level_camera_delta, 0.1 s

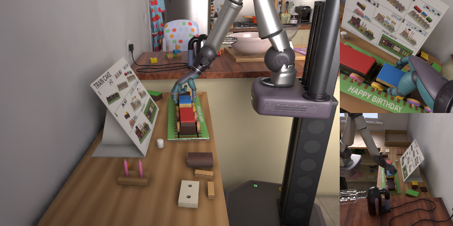R 50 423 1100, 0 97 -24, -100 1 2, 65, tips 15 6 125, 24 86 126, 7 87 126, -9 41 63, -21 40 57. Base. Camera 494, -2 40 92, 100 4 0

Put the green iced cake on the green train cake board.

R500496500500500500508t500494500i500507500m500506500r500499501l500500501 B500500500
